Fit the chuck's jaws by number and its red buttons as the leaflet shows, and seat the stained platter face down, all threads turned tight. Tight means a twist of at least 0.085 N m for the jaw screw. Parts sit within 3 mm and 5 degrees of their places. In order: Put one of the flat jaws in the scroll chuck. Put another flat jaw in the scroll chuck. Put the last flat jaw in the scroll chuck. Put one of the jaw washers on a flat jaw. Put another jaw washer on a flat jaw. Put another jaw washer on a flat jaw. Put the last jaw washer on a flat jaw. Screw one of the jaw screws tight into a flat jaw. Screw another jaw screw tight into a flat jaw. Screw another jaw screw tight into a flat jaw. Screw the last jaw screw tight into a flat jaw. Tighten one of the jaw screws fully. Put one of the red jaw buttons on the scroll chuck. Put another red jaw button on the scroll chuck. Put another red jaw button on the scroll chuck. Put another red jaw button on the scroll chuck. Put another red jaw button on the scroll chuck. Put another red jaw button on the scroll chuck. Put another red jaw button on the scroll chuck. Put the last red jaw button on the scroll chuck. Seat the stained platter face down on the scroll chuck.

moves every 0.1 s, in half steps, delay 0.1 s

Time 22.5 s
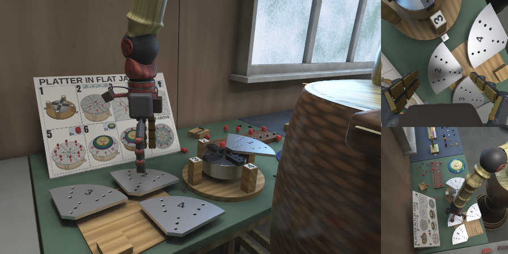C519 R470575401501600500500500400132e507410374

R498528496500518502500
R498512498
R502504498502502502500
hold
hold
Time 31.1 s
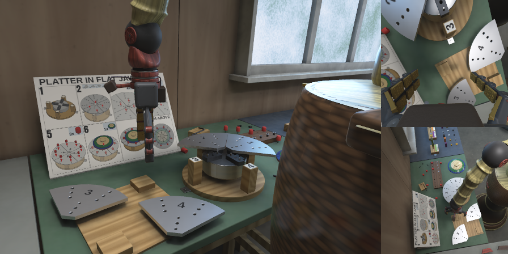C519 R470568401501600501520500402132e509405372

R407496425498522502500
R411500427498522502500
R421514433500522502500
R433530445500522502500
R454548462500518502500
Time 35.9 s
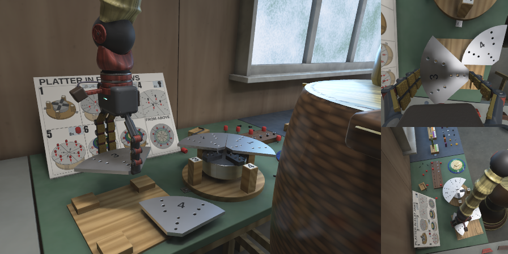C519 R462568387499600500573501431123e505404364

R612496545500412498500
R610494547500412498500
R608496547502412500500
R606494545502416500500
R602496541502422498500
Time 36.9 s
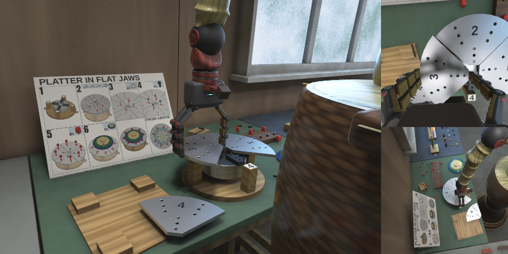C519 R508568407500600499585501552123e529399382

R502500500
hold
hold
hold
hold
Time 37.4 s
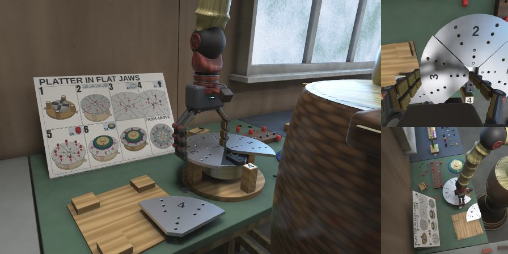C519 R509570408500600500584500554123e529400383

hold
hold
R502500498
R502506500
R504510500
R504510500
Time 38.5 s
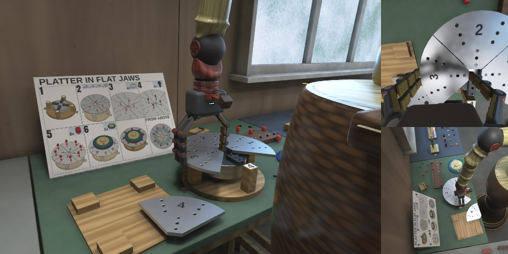C519 R509573408500600500584500554123e528404385

R504502498502500500510
Re492502512
R504502498500500500500
hold
hold
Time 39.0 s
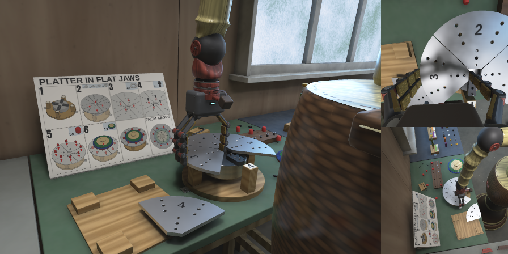C519 R509573408500600500584500554124e527403385

R502496500
hold
hold
hold
hold
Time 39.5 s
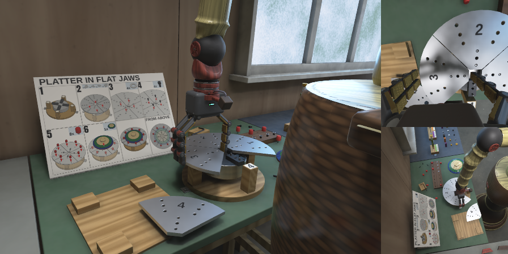C519 R509574408500600500584500554132e527404386

R502478498
R502460494500504500500
R496454480500524500500
R492466460500546500500
R485482446500568500500
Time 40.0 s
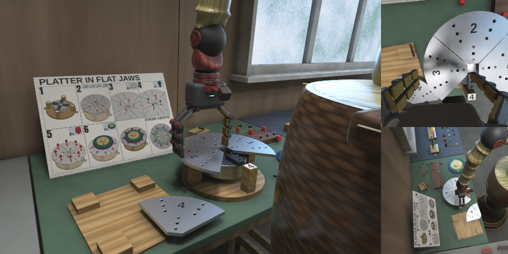C519 R508567405500600500589500545132e529399382

R481492438500580500500
R481498432500586500500
R481498432500586500500
R483498432500586500500
R483496432498586500500
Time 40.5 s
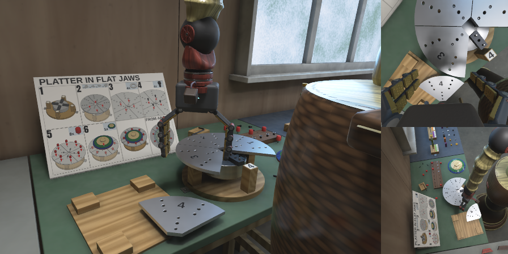C519 R503566390500600501597500477132e523396372

R481496432500586502500
R481498434500586502500
R485508438500586500500
R487520448498586500500
R488536458498584500500
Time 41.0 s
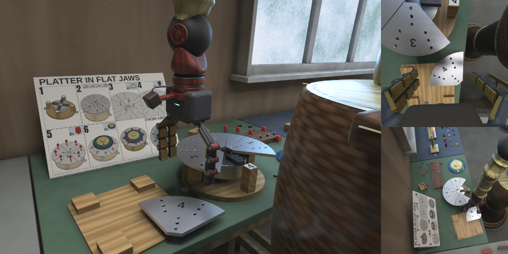C519 R498567374501600501556500417132e517396362

R492546468500582502500
R494548476500574502500
R496544482500562502500
R498534488502542500500
R502522492502524500500
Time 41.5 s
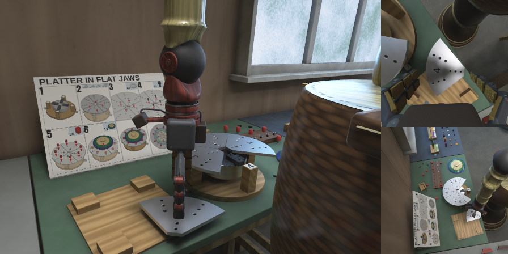C519 R495579367500600500495500400132e507405361

R502510496
R500502500500502502500
hold
hold
hold
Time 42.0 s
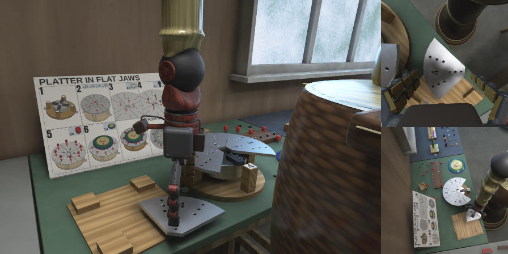C519 R495582367500600500488500401132e504408362

hold
hold
hold
hold
hold
R504508500
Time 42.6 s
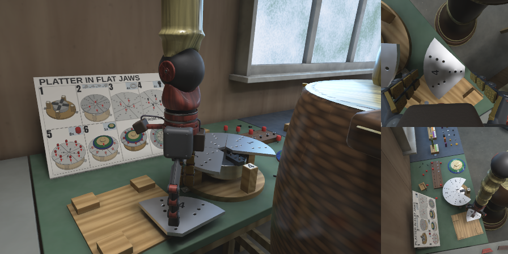C519 R495582367500600500488500401132e504408362

R502520500
R504526500
R502522498
R504518498
R502514498
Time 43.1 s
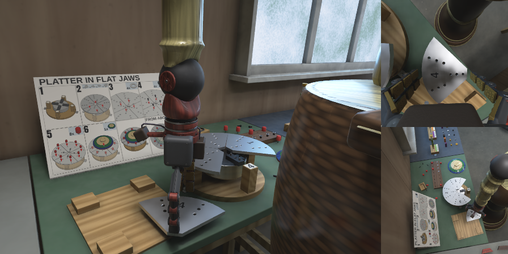C519 R495587367500600500488500401132e505413362

R504508500
hold
hold
R502496498500500502482
hold
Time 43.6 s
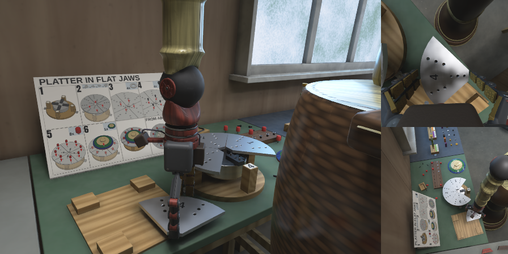C519 R495589367500600500488500401132e505416361

hold
hold
R502498500
hold
hold
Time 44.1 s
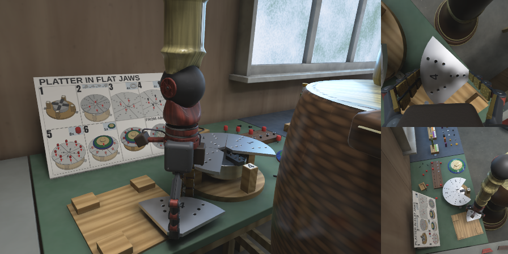C519 R495589367500600500488500401124e507416361

hold
hold
hold
hold
hold
R502478500
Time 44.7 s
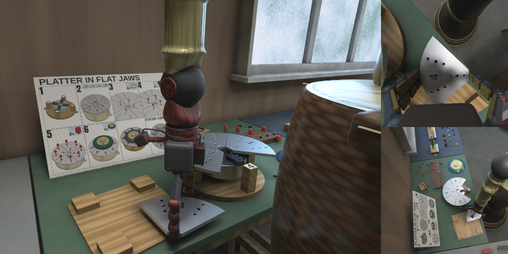C519 R495589367500600500488500401123e507416360

R502456500
R500422500
R506404498498498500500
R506406502500482500500
R512428506500460498500
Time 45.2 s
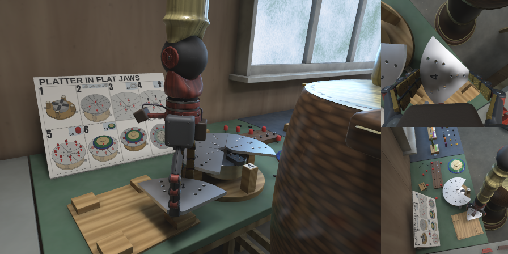C519 R495574367499600500490500401123e511404359

R522460514500436498500
R528482524498422498500
R534494528498414500500
R536496530500414500500
R536496528502414502500
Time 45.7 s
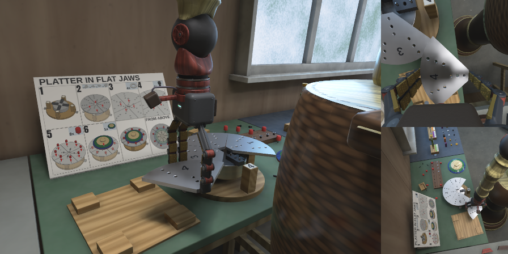C519 R501567372500600499549499413123e518395360

R536494526502414500500
R536494526500412500500
R536496528500412500500
R536498528500414500500
R536496528500414500500
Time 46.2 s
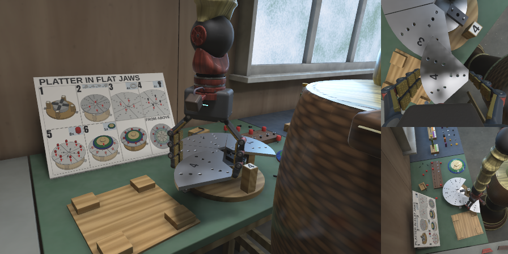C519 R509567379500600500596500471123e524395366

R536494526500412500500
R536494528500412502500e522502524
R536496528502412502500
R536496528502414500500
R534494528500414500500
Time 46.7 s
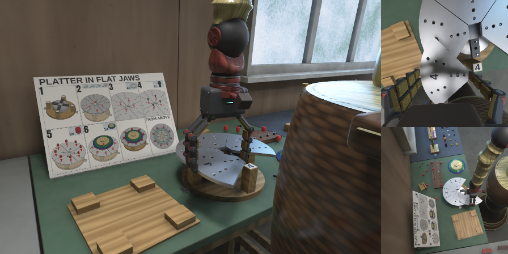C519 R518567386500600500589500545123e530395372

R534496528500414500500
R536496528500412500500
R536496528500412500500
R536494526500412500500
R534496526500412500500
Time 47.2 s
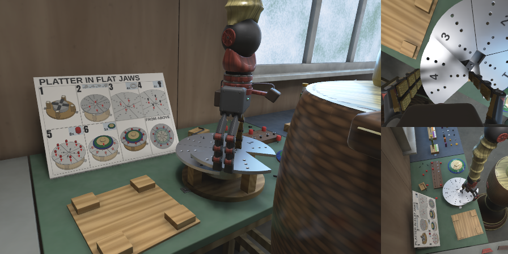C519 R526567394500600500533500594123e534394381

R534494528500412500500
R534494530500414500500
R532494526500420500500
R528496524500428500500e520502520
R520502516500452500500
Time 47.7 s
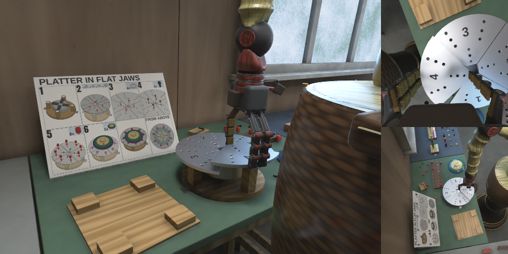C519 R534567400500600500461500592123e539394391

R512508506500476500500
R506508498500492500500
Re506508480
Re504504484
R502496498e504504484
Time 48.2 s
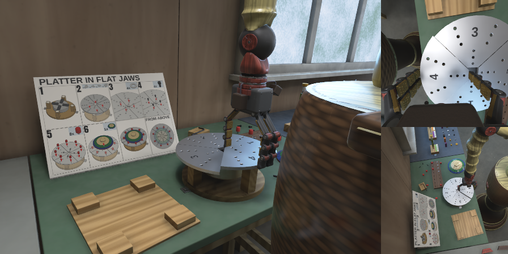C519 R536569402500600500446500584123e541396393

Re504504486
R502498498500498500500
hold
hold
hold
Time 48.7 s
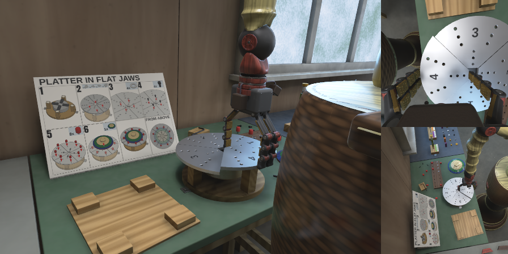C519 R536569402500600500445500584123e541396393

R504496498
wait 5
R504498496
hold
hold
hold
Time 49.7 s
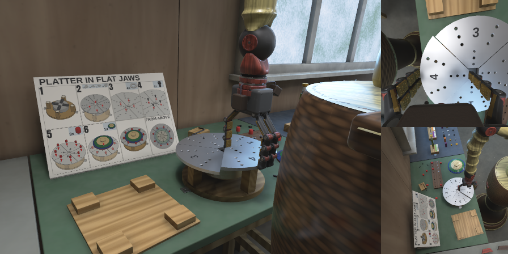C519 R536569402500600500445500584123e541396392

R504502498
R504508500
R504512500
R502510500
R504510496
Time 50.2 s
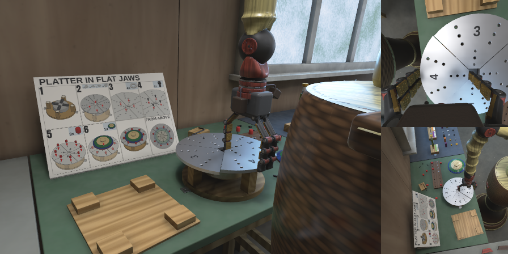C519 R536572402500600500445500584123e541398393

R502508498
R504504498
hold
hold
R504504498500502500510
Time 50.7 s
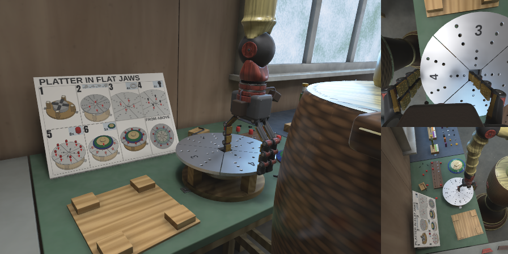C519 R536573402500600500445500584123e541400392

hold
hold
hold
R502498498500500500500
hold
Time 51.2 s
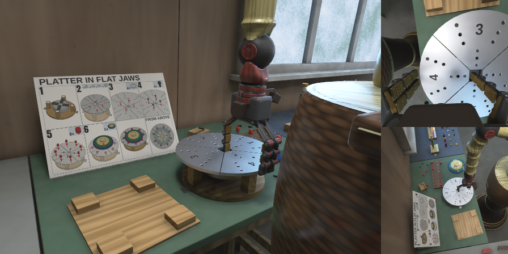C519 R536574402500600500446500584132e541401393

hold
hold
hold
R504478502500500500460
R506462504500502500460
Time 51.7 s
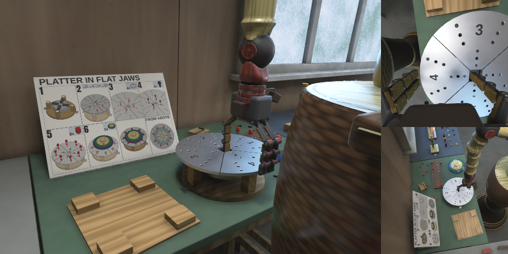C519 R536574402500600500446500584132e541401392

R508458514500504500460
R510470518500506500500
R510476524500506500500
R512476526500506500460
R512478526500504500460
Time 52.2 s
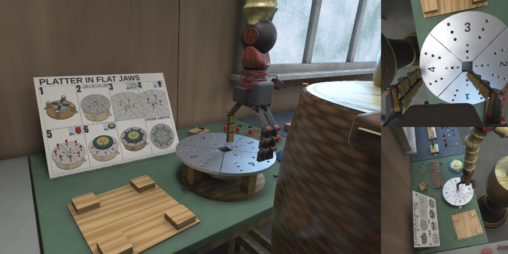C519 R537565407500600500449500586116e542393396

R514486526500504500460
R512494526500504500460
R512498526500504500460
R512498528500504500460
R512498528500504502460
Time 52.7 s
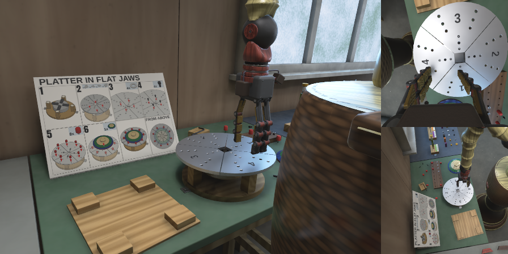C519 R540563414500600500452500588070e545390400

R512496530498504502460
R512496528498504502466
R516496546500506502500
R525498572500510500500
R535498602500514500500
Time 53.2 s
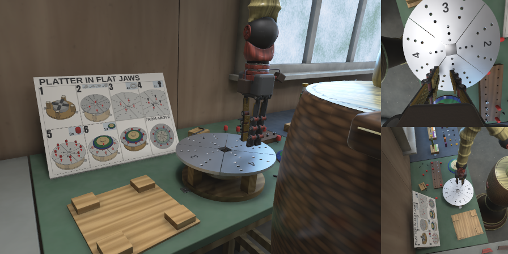C519 R543563423500600500456500590025e549391403

R539498614500516500500
R541498614502516500500
R539498610502516500500
R537496610502516500500
R537496610502516498500
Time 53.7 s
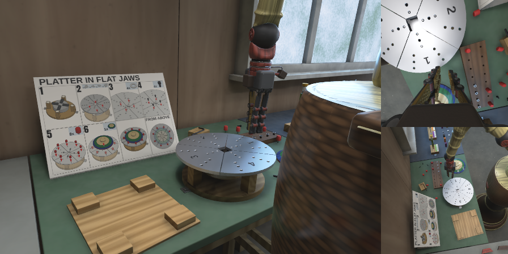C519 R552564451499600499469500595023e560396411

R537496612502516498500
R537498610502514500500
R535508604502514500500
R529528586502514500500
R521548562502514498500
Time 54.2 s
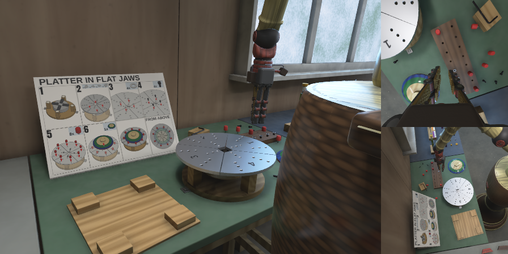C519 R562565479499600499481501598023e567407419

R514560538502512498500
R506558520502508498500
R500544506502504500500
R498526500
hold
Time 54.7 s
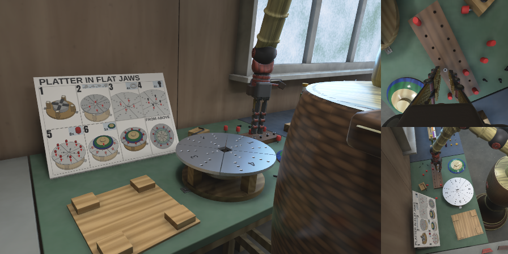C519 R565578487500600499489501599023e569422427

R500500496
hold
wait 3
R498496498
R496494498
hold
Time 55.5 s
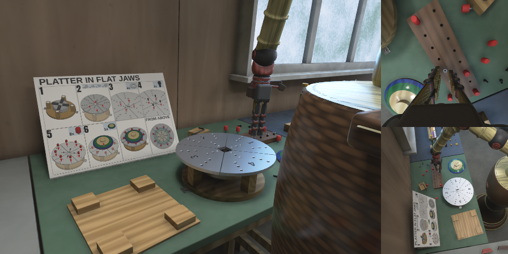C519 R565579487500600500489500599023e569423427

R496494496
hold
hold
hold
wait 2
R500510500502502500500
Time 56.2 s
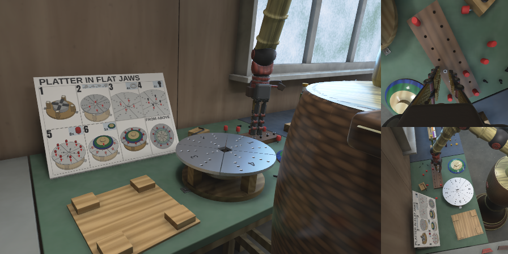C519 R564579487500600500489500599023e569422427

R502522502
R502526502
R500518502
R500508498
hold
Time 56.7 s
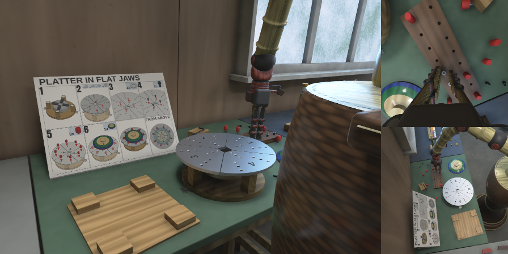C519 R564584488500600500490500599023e569427429

hold
R498496498500500500487
hold
hold
hold
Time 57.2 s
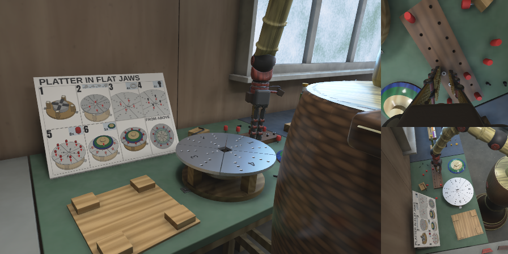C519 R564584488500600500490500599023e569427429

R500496496
hold
hold
hold
hold
R500496498500500500497
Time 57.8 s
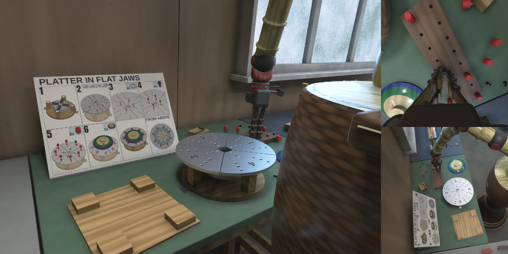C519 R564584488500600500490500599010e569427429

hold
hold
hold
hold
R498486496
